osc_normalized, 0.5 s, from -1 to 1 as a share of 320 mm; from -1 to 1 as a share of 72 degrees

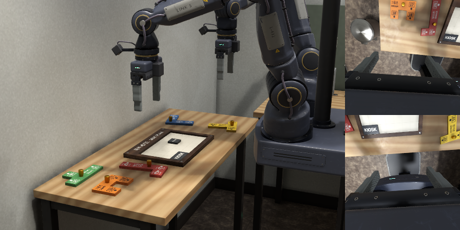R 309 -7 1030, 0 0 -100, 0 -100 0, 110. L 411 415 1019, 0 0 -100, 0 -100 0, 110. Base. Camera -166 1616 1371, 37 -89 -28, -92 -38 0

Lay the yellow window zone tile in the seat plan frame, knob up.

[-0.001, 0.000, 0.000, 0.000, 0.000, 0.000, -1.00, -0.001, 0.000, 0.001, 0.000, 0.000, 0.000, -1.00, 0.121, 0.280, -0.020]
